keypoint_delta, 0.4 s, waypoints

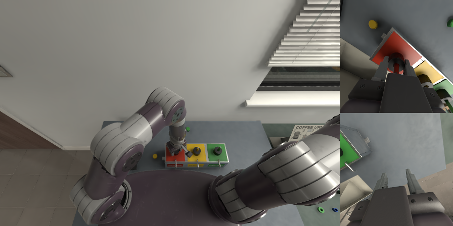R 437 751 164, 1 100 1, 96 0 -28, 52. L 33 814 305, 0 100 -1, 87 1 50, 43. Base. Head 0 55. Camera 1734, 0 82 57, 100 0 0

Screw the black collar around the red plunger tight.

R500500500 L501501501502499454498500547 B500500500 E501500
